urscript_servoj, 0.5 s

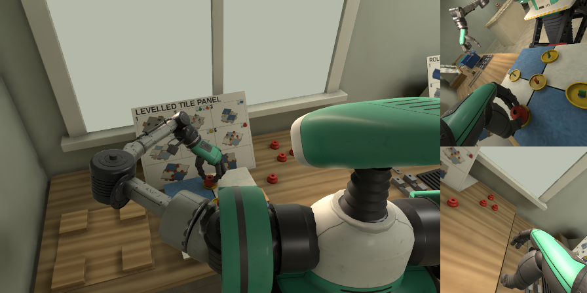R joints 133 87 -122 133 -111 64 -135, 440 -275 156, 0 1 -100, 99 10 0, 64, tips 15 7 124, 24 86 126, 7 87 125, -10 41 66, -22 39 59. L joints 105 60 -108 88 132 -75 -89, 475 249 90, 2 0 -100, 29 96 1, 22, tips 15 -27 124, 23 -63 125, 6 -65 125, -10 -43 56, -22 -42 51. Torso joints 250. Base. Camera -300 258 798, 80 -5 -60, -6 -100 0
servoj([2.3130, 1.5256, -2.1250, 2.3133, -1.9370, 1.1086, -2.3645]) # right
rq_move(85) # right
set_thumb([0.015, 0.007, 0.124]) # right
set_index([0.024, 0.086, 0.126]) # right
set_middle([0.007, 0.087, 0.125]) # right
set_ring([-0.010, 0.041, 0.066]) # right
set_little([-0.022, 0.039, 0.059]) # right
servoj([1.8343, 1.0513, -1.8839, 1.5275, 2.3025, -1.3117, -1.5561]) # left
rq_move(196) # left
set_thumb([0.015, -0.027, 0.124]) # left
set_index([0.023, -0.063, 0.125]) # left
set_middle([0.006, -0.065, 0.125]) # left
set_ring([-0.010, -0.043, 0.056]) # left
set_little([-0.022, -0.042, 0.051]) # left
set_torso([0.250])
set_base([0.000, 0.000, 0.0000])

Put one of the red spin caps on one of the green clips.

servoj([2.3112, 1.5221, -2.1267, 2.3114, -1.9384, 1.1061, -2.3621]) # right
rq_move(84) # right
set_thumb([0.015, 0.008, 0.124]) # right
set_ring([-0.010, 0.041, 0.065]) # right
servoj([1.8039, 0.7298, -1.8988, 1.2596, 2.1870, -1.8074, -2.3217]) # left
rq_move(236) # left
set_thumb([0.015, -0.042, 0.119]) # left
set_index([0.022, -0.056, 0.123]) # left
set_middle([0.006, -0.056, 0.122]) # left
set_ring([-0.011, -0.043, 0.056]) # left
set_little([-0.021, -0.041, 0.052]) # left
set_torso([0.251])
